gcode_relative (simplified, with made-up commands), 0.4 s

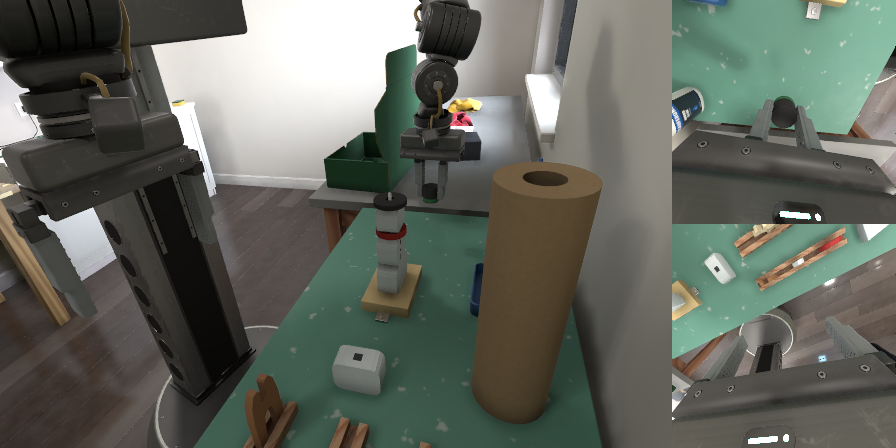R 415 -258 252, 0 0 -100, 0 -100 0, 110. L 463 271 108, 0 0 -100, -99 -13 0, 30. Base. Camera 727 -376 422, -55 69 -48, 81 57 -10

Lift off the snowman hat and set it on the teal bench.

T2 G91 G1 X-0.6 Y13.4 Z-64.5 A0.0 B0.2 C4.4 S1.5
